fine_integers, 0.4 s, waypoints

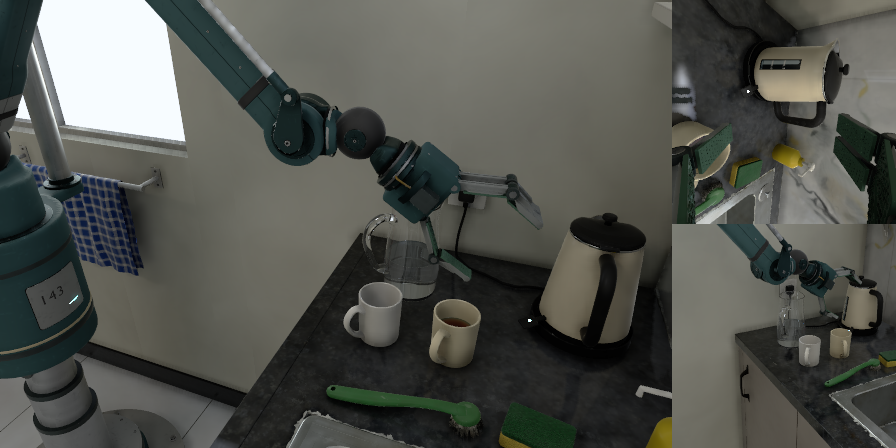R 1069 149 208, 80 10 -59, 59 7 81, 146. Camera 1072 -600 640, -33 81 -48, 93 37 -1
106940,14911,20842,15681,17771,8997,14610

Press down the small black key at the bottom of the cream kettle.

105940,14333,22459,15532,17640,9102,16377
